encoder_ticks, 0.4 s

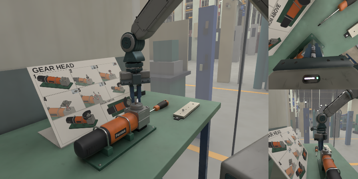R joints -27 31 -2 100 2 49 43, 524 226 103, 0 0 -100, -31 -95 0, 13. Torso joints 519. Base. Camera -13 522 313, 85 -46 -25, -49 -87 -6
1738,2396,2026,3187,2068,2609,2534,13,519,0,0,2048

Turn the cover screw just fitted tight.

1775,2398,2083,3185,2027,2610,2327,12,519,0,0,2048
